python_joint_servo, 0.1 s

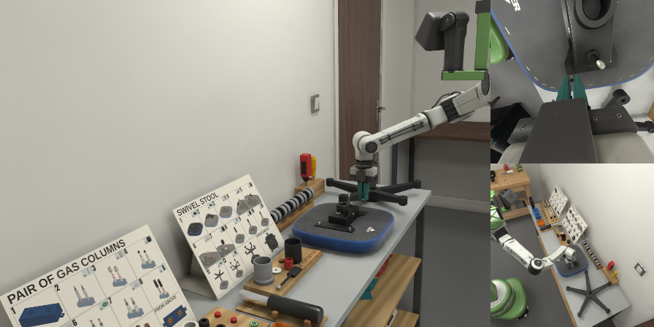R joints 68 74 -113 95 71 -70 -56, 803 -226 124, 0 0 -100, 100 -1 0, 10. Torso joints 551. Base. Camera 266 1416 729, 54 -81 -25, -84 -54 -6
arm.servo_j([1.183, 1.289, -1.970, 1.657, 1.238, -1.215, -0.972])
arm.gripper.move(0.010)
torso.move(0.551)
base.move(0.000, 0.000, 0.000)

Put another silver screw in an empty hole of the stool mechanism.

arm.servo_j([1.180, 1.285, -1.972, 1.651, 1.235, -1.212, -0.974])
arm.gripper.move(0.000)
